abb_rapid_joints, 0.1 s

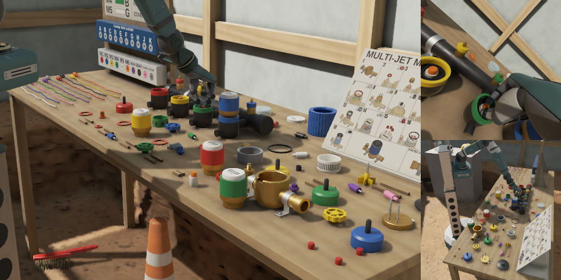R joints 38 52 99 -8 0, 552 -360 67, 0 0 -100, 79 -61 0, 2, tips 16 35 124, 16 58 125, 6 45 63. Torso joints 724. Base. Camera -943 -1023 504, 87 37 -32, 39 -92 1
MoveAbsJ [37.6,52.1,98.8,-7.9,0.2], vmax, fine, tool0;
g_MoveTo 1.7;
Set_thumb [16.3,35.0,123.9];
Set_index [16.5,58.2,125.5];
Set_middle [6.4,45.2,62.7];
Set_torso [724.2];
Set_base [0.0,0.0,0.0];

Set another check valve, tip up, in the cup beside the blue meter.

MoveAbsJ [37.5,51.9,99.1,-7.9,0.2], vmax, fine, tool0;
g_MoveTo 0.0;
Set_thumb [16.8,41.0,122.4];
Set_index [17.0,52.2,123.5];
Set_middle [6.4,45.2,62.6];
